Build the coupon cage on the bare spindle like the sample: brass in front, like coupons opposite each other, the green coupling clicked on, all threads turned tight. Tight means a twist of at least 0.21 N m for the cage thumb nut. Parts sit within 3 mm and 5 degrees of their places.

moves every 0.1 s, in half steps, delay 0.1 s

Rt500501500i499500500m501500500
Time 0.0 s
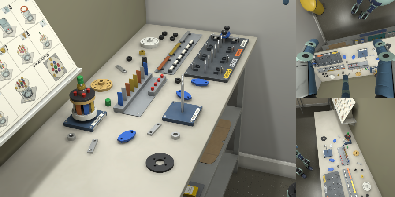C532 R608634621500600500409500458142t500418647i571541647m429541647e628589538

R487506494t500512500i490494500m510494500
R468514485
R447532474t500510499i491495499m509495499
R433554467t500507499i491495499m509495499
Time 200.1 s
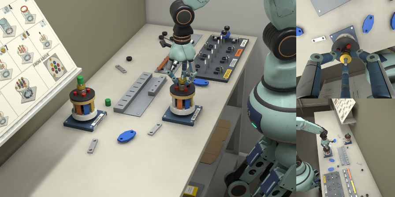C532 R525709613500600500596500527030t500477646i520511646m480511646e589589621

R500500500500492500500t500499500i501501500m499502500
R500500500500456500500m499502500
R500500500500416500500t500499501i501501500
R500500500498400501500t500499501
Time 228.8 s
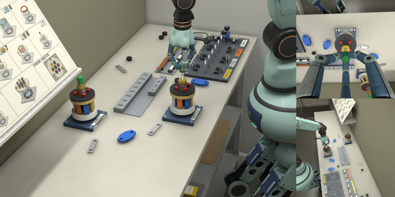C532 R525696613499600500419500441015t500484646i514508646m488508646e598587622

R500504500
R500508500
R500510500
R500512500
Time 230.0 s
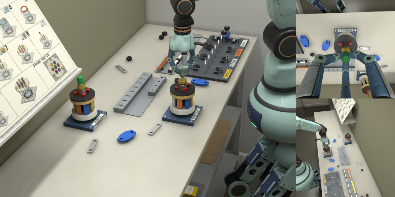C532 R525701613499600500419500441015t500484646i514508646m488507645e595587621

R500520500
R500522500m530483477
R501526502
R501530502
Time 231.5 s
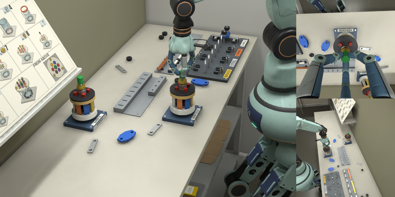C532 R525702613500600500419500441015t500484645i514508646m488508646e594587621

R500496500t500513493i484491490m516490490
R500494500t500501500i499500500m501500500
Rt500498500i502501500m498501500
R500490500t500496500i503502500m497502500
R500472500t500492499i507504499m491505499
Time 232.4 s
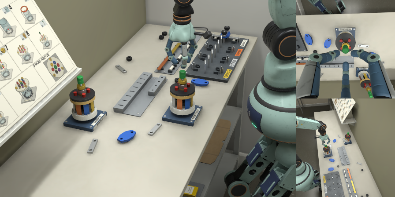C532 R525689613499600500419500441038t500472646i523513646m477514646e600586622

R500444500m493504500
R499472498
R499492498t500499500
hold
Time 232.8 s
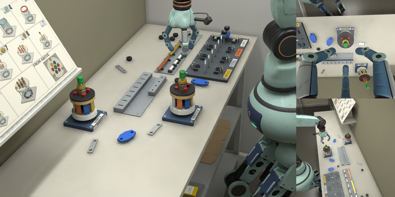C532 R525679613500600500419500441059t500463647i532519647m468519646e605586623

hold
hold
hold
hold
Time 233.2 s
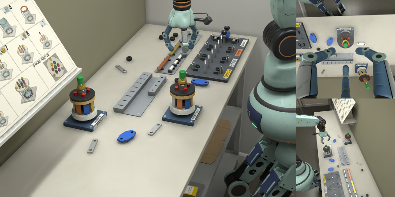C532 R525679613500600500419500441059t500462647i532519647m468519646e605586623

hold
hold
hold
hold
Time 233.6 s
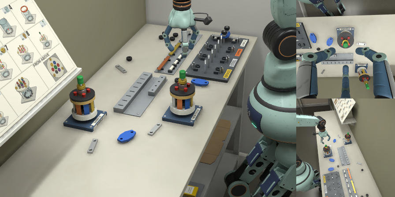C532 R525679613500600500419500441059t500462647i532519647m468519646e605586623

done
